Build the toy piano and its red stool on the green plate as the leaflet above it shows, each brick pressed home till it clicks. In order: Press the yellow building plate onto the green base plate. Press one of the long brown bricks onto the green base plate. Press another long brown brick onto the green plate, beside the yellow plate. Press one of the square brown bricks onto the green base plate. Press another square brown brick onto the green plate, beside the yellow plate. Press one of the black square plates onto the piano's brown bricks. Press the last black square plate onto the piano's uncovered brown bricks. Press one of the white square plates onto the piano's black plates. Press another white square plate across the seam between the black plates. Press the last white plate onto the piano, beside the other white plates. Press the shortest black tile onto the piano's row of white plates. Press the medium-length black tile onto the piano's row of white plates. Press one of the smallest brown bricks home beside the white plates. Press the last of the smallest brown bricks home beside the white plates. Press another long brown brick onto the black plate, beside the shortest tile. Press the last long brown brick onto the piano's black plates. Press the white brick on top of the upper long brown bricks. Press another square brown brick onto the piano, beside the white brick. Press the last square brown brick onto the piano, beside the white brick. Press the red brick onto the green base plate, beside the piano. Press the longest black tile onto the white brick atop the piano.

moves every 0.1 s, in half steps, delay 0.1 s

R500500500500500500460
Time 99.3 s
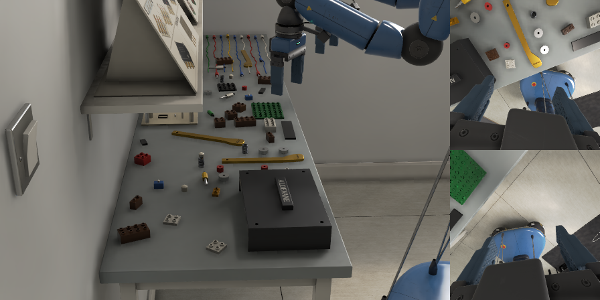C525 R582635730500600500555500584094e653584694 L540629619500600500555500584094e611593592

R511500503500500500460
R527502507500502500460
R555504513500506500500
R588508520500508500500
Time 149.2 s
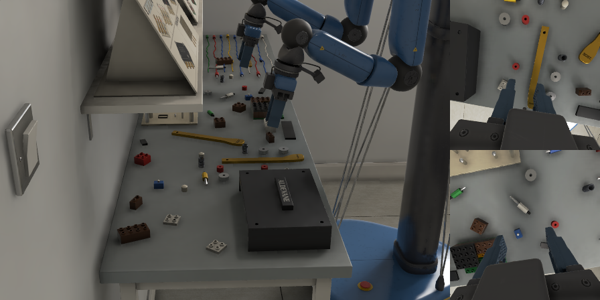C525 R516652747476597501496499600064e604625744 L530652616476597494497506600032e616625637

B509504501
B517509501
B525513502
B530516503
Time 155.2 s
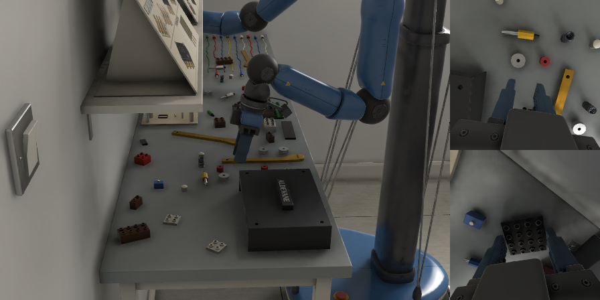C525 R450679780500600500427500569064e526614753 L509669602476597494495506600032e595642624

hold
R501500499500500500482
R501500499
hold
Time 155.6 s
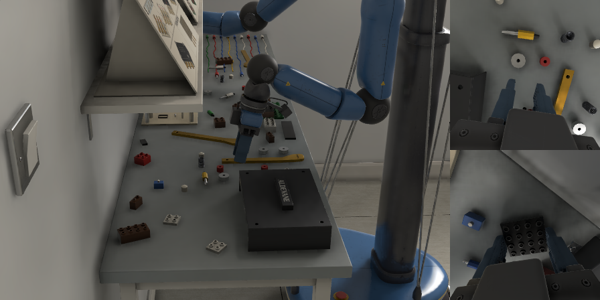C525 R450680779500600500427500569063e525614753 L509669602476597494495506600032e595642624

hold
hold
hold
R500492500493500507500
R501482501484498518500
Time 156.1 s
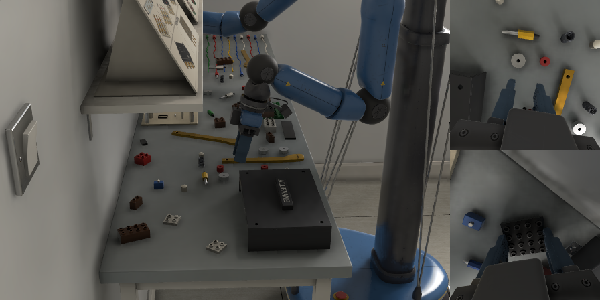C525 R450679779499600500427500568057e525614753 L509669602476597494495506600032e595642624

R504472501473492535500
R511462497464484549500
R526450486466474556500
R543446472473470555500
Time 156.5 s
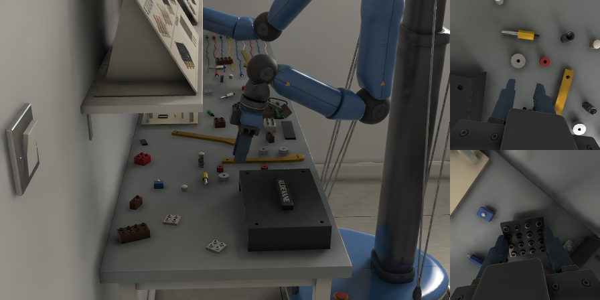C525 R452672779472593478423491563057e537623756 L509669602476597494495505600032e595642624

R570452454487468544500
R592460440501468530500
R604472431515470516500
R608482427524474504500
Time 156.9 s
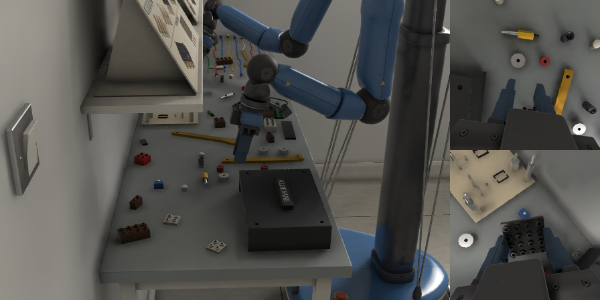C525 R468662768453581464415470544057e558635750 L509669602476597494495506600032e595642624

R608490422530476499500
R607496420533478493500
R604500420535478488500
R604504420537478486500
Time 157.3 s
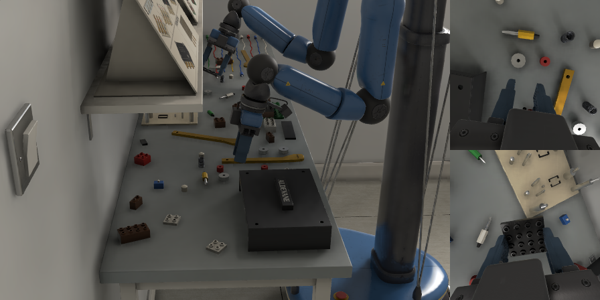C525 R492660751460589477409464521057e578642736 L509669602476597493495506600032e595642624

R598506423535480485500
R588506430533484485500
R565506450524488487500
R540504469516492490500
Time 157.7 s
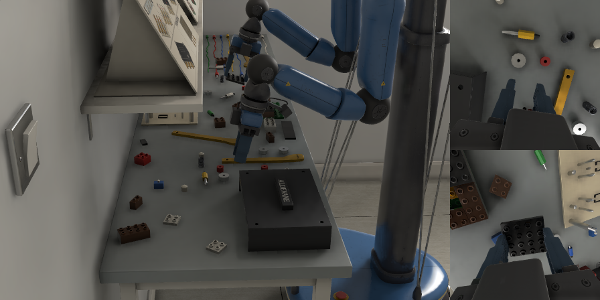C525 R512661735472596496404472500057e597642730 L509669602476597494495506600032e595642624

R517502486
R504502496503498497500
hold
R500500500500500500500
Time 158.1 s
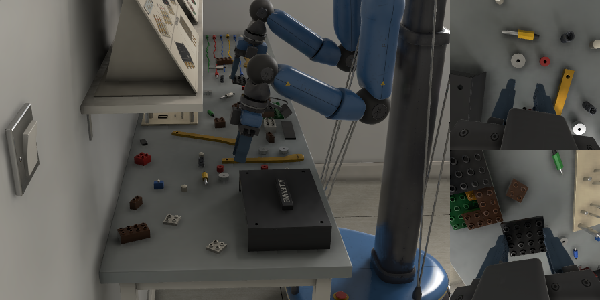C525 R515662732475597501403475496057e601642731 L509669602476597494495506600032e595642624

hold
R501490501e500490500 L500490500e500490500
R500474500e500474500 L500474500e500474500
R500460500e497462500 L500460500e500462500
R500450500e494460500 L500450500e497458500
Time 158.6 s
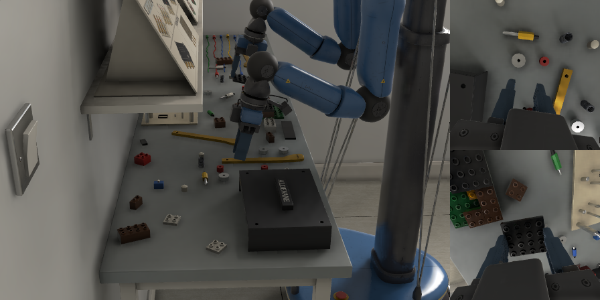C525 R515659732475597501403475496057e600639731 L509666602476597494495506600032e595640624

R500448500e494460500 L500448500e496460499
R500454500e497460500 L500456500e499460499
R500460500e500460500 L500462500e501460501
R500470500e506458500 L501470501e504460501
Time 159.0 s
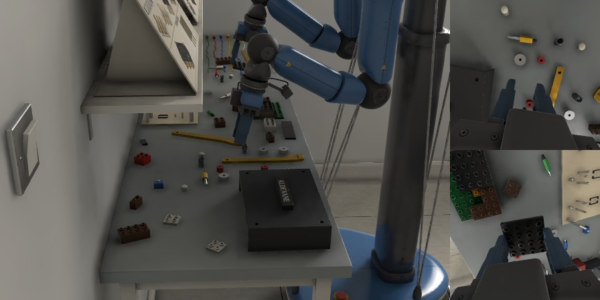C525 R515648732475597501403475496057e599630731 L509656602476597494495506600032e594631624

R500484500e508470500 L503484500e507470501
hold
hold
R500500500
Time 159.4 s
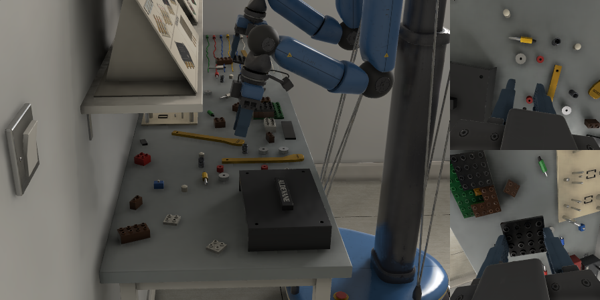C525 R515644732475597501403475496057e601624731 L510652602476597494495505600032e595625624

hold
L499498499
R507508496500500497500 L496498484500502500500
R516522490499500493500 L493500465500506500500
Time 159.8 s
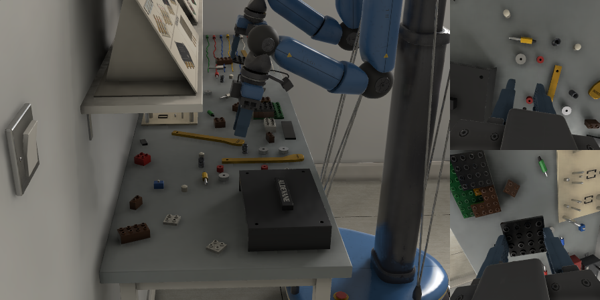C525 R515644732475597501403475496057e601624731 L509652602476597494495506600032e595625624

R528546478500500486500 L486502432499514501500
R543568466500500480500 L481504398499520501500
R551578461499500476500 L475506378497522500500
R551578461499500476500 L474510371496524501500
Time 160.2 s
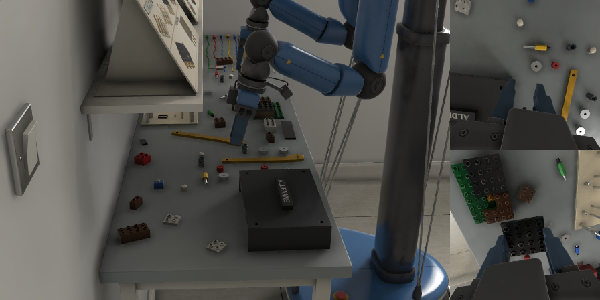C525 R521654728485599500401485496057e605623732 L506652587475597496505506600032e588625621

R540560469499500482500 L476512370496524501500
R526540480499500487500 L477514368494524500500
R513522490 L477518371496526499500
R503512497 L478524373494526497500
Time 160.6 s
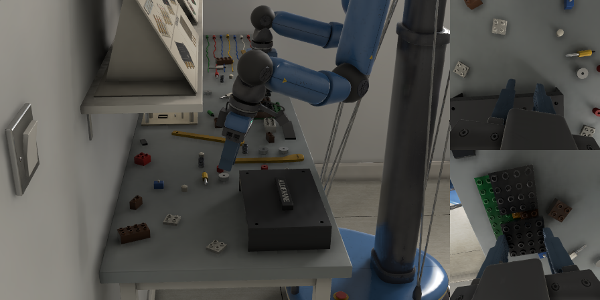C525 R530668721499600500400499496057e608623735 L500655559474597498523508597032e574622609

R500506500 L478534373494526494500
L483544377494526491500
L489550401496524484500
L496556428495520477500
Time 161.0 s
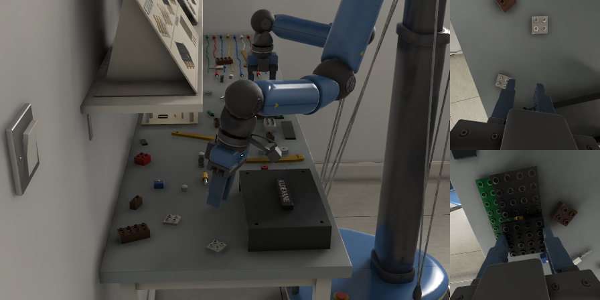C525 R530669721500600499400500496057e608623735 L496663531478598501543509590032e562613590

R500500500501500499500 L499550453495516475500
L500534480496512476500
L499518496497506480500
L499506501499502490500
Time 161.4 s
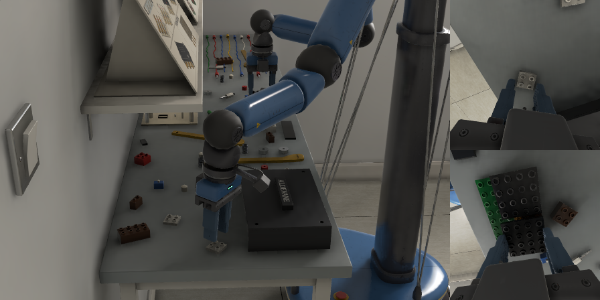C525 R530669720500600500400500496057e608623735 L495673520495600500555502584032e551601578

hold
L501500501
hold
hold
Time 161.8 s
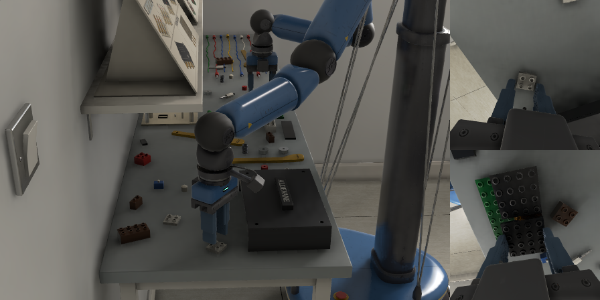C525 R530670721500600500400500496057e608623735 L495674520500600500556500583032e549599577

R500512500 L501512501
R500522500499500501500 L503526503
R500514500 L503524503
L500516500
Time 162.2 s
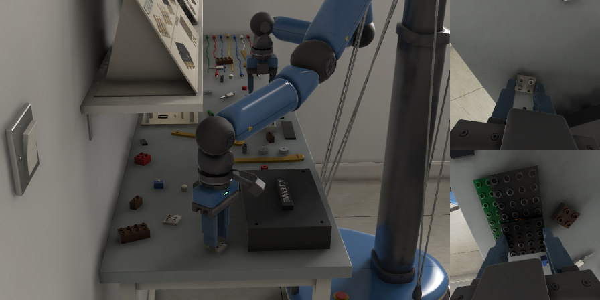C525 R530672720500600500400500496057e608623735 L496677520500600500556500583032e549599577

L500508500
hold
hold
hold
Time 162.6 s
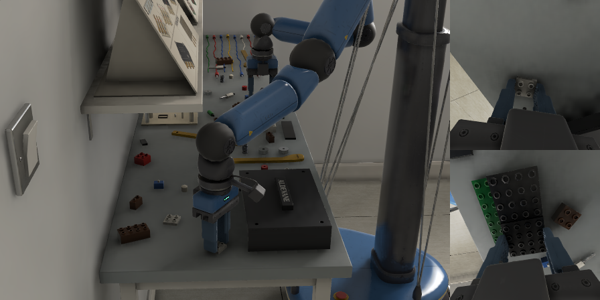C525 R530672720500600500400500496057e608622735 L496679520500600500556500583032e548598576

R500512500 L500500500500500500483
R500522500
R500532500
R500540500
R500536500 L496500501
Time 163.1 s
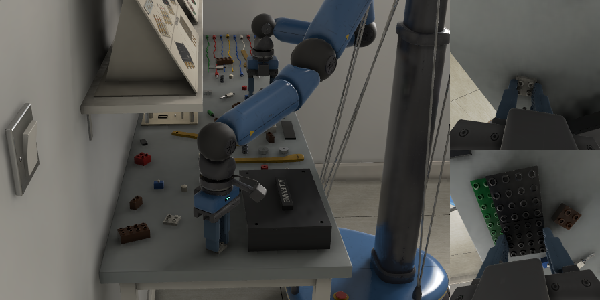C525 R530673720499600500400499496057e609622735 L496679520499600500556500583025e548598576

hold
hold
hold
hold
hold
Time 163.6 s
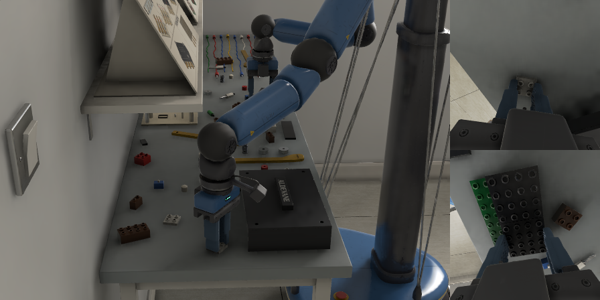C525 R530673720499600500400499496057e608622735 L496679520499600500556500583025e548598576

hold
L491500503
hold
L493500501
hold
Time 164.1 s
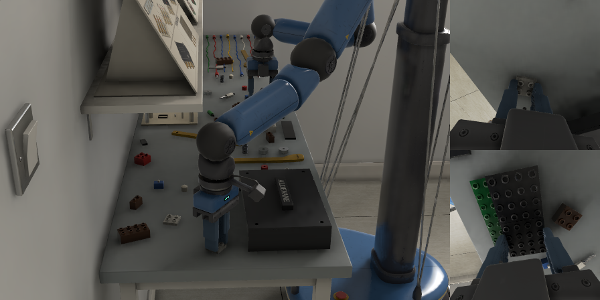C525 R530673720499600500400499496057e608622735 L496679520499600500556500583025e548598576

hold
R500518500
R500502500
R500500500
hold
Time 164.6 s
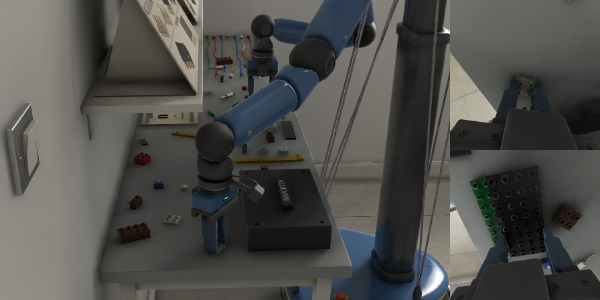C525 R530673720499600500400499496057e609623735 L495679520500600500556500583025e548598576

hold
hold
R500500500
hold
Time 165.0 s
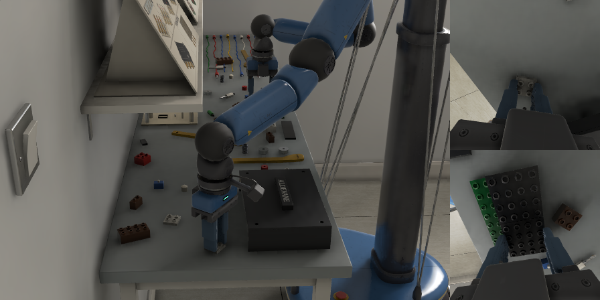C525 R530673720500600500400500496057e609622735 L495679520500600500556500583025e548598576

R500510500
R500530500
R501538501
R501540501
